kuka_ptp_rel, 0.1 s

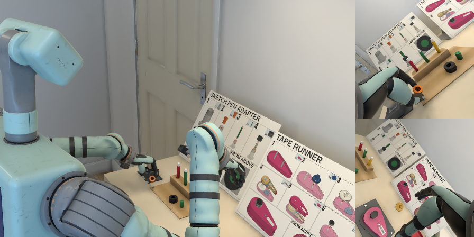R joints 43 13 -12 116 72 -151 91, 499 -132 225, 0 0 -100, 100 0 0, 81, tips 13 -10 103, 18 89 104, 3 90 105. L joints 30 52 -33 90 56 -43 38, 569 280 46, 18 -18 -97, -96 16 -21, 4, tips 13 -27 104, 13 -51 106, 5 -37 56. Torso joints 281. Camera -273 -811 851, 61 69 -38, 75 -66 0

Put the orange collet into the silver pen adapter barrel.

L: PTP_REL {A1 -0.17, A2 -0.48, A3 0.67, A4 -0.89, A5 1.69, A6 0.67, A7 1.37}
L: GRIP(0.0)
